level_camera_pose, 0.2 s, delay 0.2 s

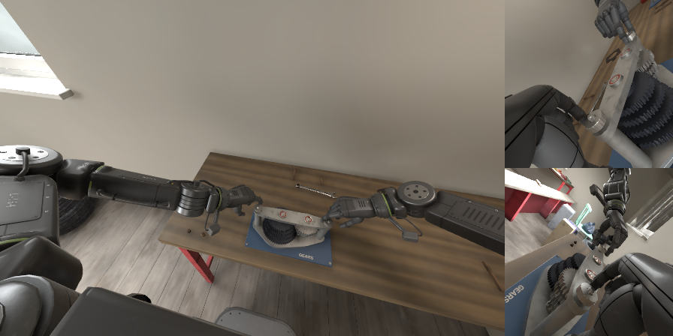R 241 488 242, -32 95 4, -94 -32 13, 35, tips 13 8 105, 13 74 105, 6 37 63, -8 34 55, -18 33 50. L -3 488 291, 29 95 14, -85 33 -41, 33, tips 13 -8 104, 13 -71 105, 6 -37 63, -8 -34 55, -18 -33 50. Base. Camera 1425, 0 72 69, 100 0 0
R560622311468595504406468513035t500500500i500500500m500500500r500500500l500500500 L499622323529595514415533459033t500500500i500500500m500500500r500500500l500500500 B500500500

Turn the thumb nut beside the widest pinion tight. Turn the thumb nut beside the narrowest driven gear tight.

R566622311468595504406467514033i499497500 L499622323529595514415532459033t500501501i500501500r500500499
